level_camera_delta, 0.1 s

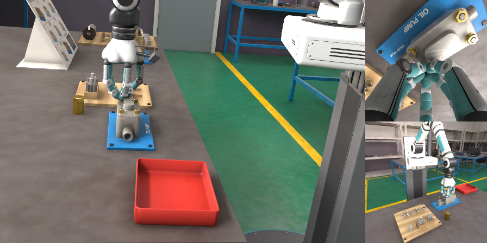R -132 346 1099, 0 100 0, -99 0 -11, 6, tips 0 -11 146, 10 -3 145, 6 9 145, -7 9 146, -9 -4 145. Camera 441, 3 35 94, 100 -9 0

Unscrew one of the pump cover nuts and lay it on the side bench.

R500503500500446500494t500505497i495501498m497495497r504495497l505503497
